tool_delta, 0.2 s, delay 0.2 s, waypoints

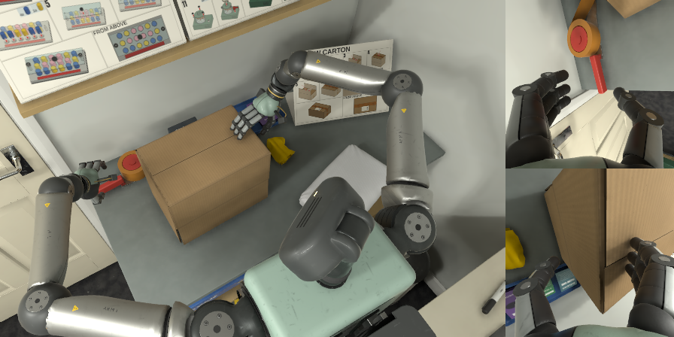R 3 1015 827, -46 84 -29, -71 -55 -45, 105, tips 0 -57 145, 23 66 146, 0 66 146, -23 65 146. L -488 1074 669, -4 80 60, 16 60 -78, 67, tips 0 47 145, 23 -40 147, 0 -38 147, -23 -38 147. Camera 1258, 0 83 56, 100 -1 0

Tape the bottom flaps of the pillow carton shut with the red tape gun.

R499499504501500500484t500501501i500496501m500496501r500495501 L504504595480470462490t500494500i500504500m500502500r500502500
